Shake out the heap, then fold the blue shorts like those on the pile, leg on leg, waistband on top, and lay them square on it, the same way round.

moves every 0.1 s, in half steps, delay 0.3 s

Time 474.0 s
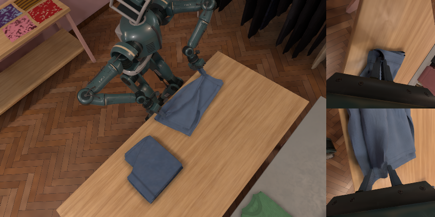C560 R454822417550586486570451448039e357747414 L528825493550581469569441458006e535735559

R496456495509496530500
R501456491509496530500
R504460486507496526500
R505466484505496522500
R504474486503498518500
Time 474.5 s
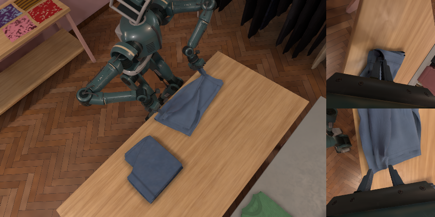C560 R450811417530595496580473446044e359747413 L528825493550581469569441458006e535735559

R505482489503500514500
R503492492
hold
hold
hold
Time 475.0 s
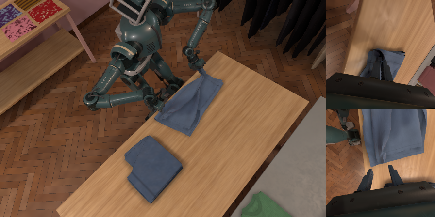C560 R451802413510599502585492448044e370747406 L528825493550581469569441458006e535735559

hold
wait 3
L502498501500500500514
L502494501500500500530
L500490500
L500490500500500500523
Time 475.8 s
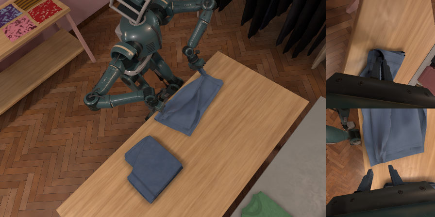C560 R451802413510599502585493448044e371747406 L528825493550581469569441458006e535735559

L500492500
R502500501500500500506 L497492501
R507500507 L488494507
R515502514499502502500 L479494515
R524504522500504504500 L468490520
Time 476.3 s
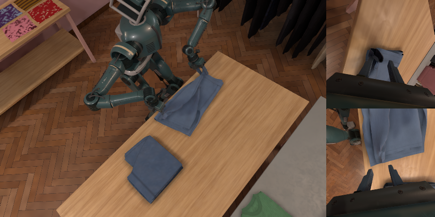C560 R451802413510599502585493448044e371747406 L528822493550581469569441458042e535733560

R532506528500504504505 L465484521502500501500e497488498
R535508530500504504500 L478478512505500508503e495474504
R536510533500506504500 L493472503509500513500
R536510533500506504500 L503466495512500518500
R533512531501506503500 L506462490513500520500
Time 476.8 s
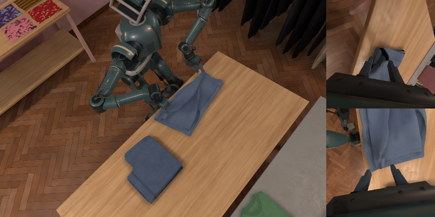C560 R457803418507600501584495445055e378747402 L521819498549582470570442457042e535732560

R532512528501506503500e553498489 L511458486513500520500
R531512529500506504506 L515458484513500520500
R533510531498506503500 L517460480512500522500
R533510531499506502500 L521462478513500520500
R534508529499506502500 L527464472513500520500
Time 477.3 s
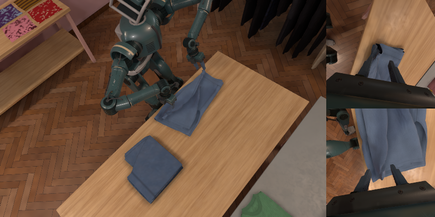C560 R467806427503600501580498441056e394747398 L523809496534592480578461452045e533721564

R534508529501506503500e553498499 L531466467511500519500
R530506527502506501500e547494501 L532470468510500518500
R525504523500504500500 L530474472511500516500
R518502516500502500500 L525478476508500510500
R512502510500502500500 L516486482505500508500
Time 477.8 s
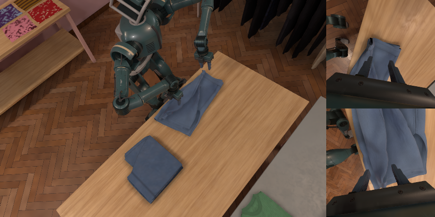C560 R476809435500600500577500436061e410747397 L530798488514599491584483449045e532719564

R506502506500502500500 L508494491
hold
hold
hold
R502500501500494500540 L502500501
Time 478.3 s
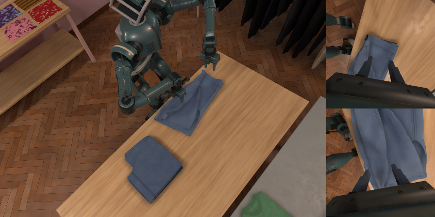C560 R480809439500600500575500434061e417747398 L534794483506600496585493448045e532721559

R504500500498488499540
R506500499498482499540
R508502498497476501537
R510502499496470500500
R510504499497466498500
R511504498497464498500
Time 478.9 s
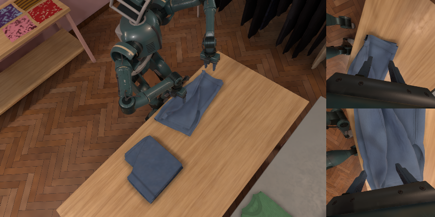C560 R481809439501600499582499443087e418747398 L534794484506600496585493448045e532721559

R511506498495466497500
R513506499495466497500
R513506499496466500500
R513506499496466500500
R511508498497464498500
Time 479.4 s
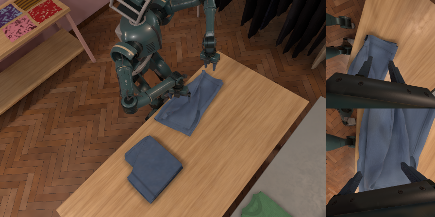C560 R484811438503600495596495472110e420748398 L534794484506600496585493448045e532721559

R511508498497464498500
R511508498497466498500e506496502
R513510499494466498500
R513508499493466500500
R511510498493466500500
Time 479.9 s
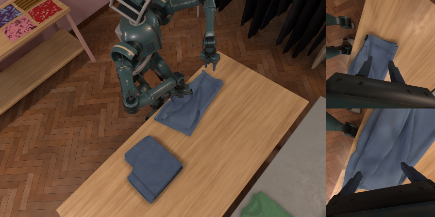C560 R487812438507600493600494506110e422749399 L534794484506600496585493448045e532721559

R512512496493466500500
R514514497493466500500
R514514497493466500500
R511516498493466500500
R511516498494466498500
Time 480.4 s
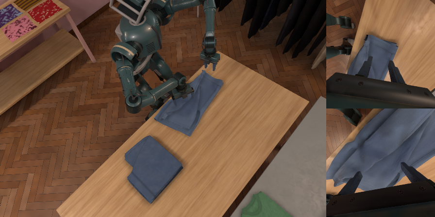C560 R491815437510599489592495539110e425749399 L534794484506600496585493448045e532722559

R511516498494470498500
R511514498494474501500
R508510498496480500500e506496502
R504506498498486499500
R503502499
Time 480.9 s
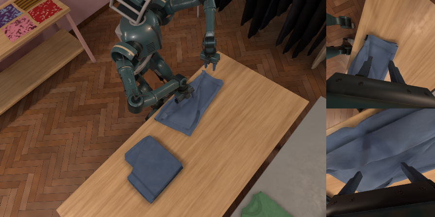C560 R494820436514598486575499566110e427750400 L534794484506600496585493448045e532722559

hold
hold
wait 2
R500506500
R500512500
R499516502
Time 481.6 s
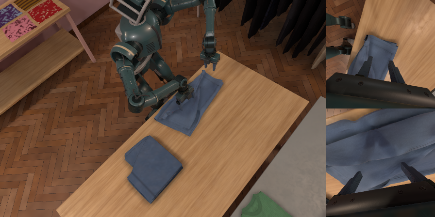C560 R495821436515598486569500572110e428750400 L534794484506600496585493448045e532721559

R499518502497500501500
R496518502
R494516506
R488510511
R483506515
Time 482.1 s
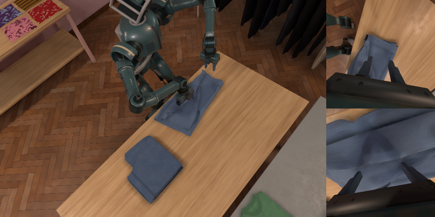C560 R495825436515598485569501572110e429751401 L534794484506600496585493448045e532721559

R482502517
R482502517502500501500
R482500517
R482500517
R481500519
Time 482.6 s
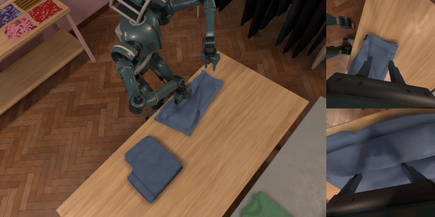C560 R491827440515598485569501572110e429753401 L534794484506600496585493448045e532721559

R481500519502500501500
R482500517
R482500517e502498501
R482500517e504492500
R482500517502498501500e502498501
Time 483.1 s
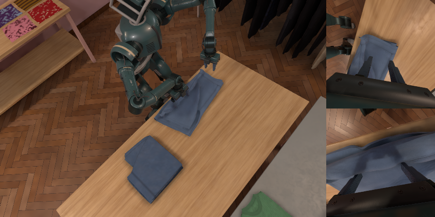C560 R486827445514598486569500572110e428754400 L534794484506600496585493448045e532721559

R482500517
R481500519501500503500
R481500519
R481500519502500501500
R482500517
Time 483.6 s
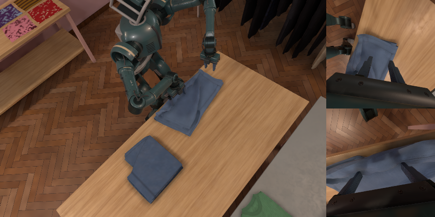C560 R481827449513598487569500572110e428753400 L534794484506600496585493448045e532721559

R482500517502500501500
R482500517
R481500519502500501500
R481500519
R482500517501500503500
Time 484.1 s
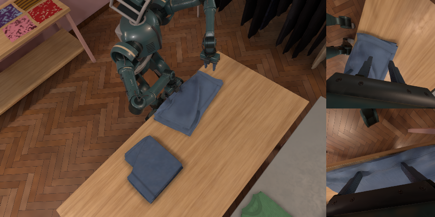C560 R475827454512598488569500572110e428755401 L534794484506600496585493448045e532721559

R482500517502500504500
R482500517
R483500515
R487500513502500501500
R491500511e508496503
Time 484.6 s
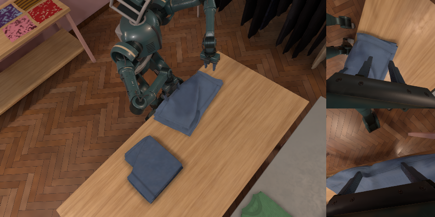C560 R470827459510599489569501572110e429756401 L534794484506600496585493448045e532721559

R493500507
R495500504
hold
hold
hold
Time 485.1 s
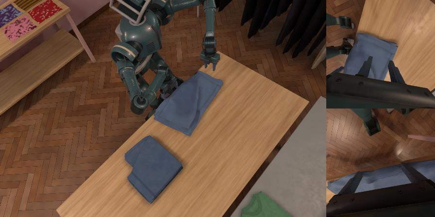C560 R467827462510599490569500572110e431757402 L534794484506600496585493448045e532722559

R498488503502500501500
R495474504502500504500
R495460504502500504500
R497452505505500503467
R500450500505500503500
R507452493504500505500
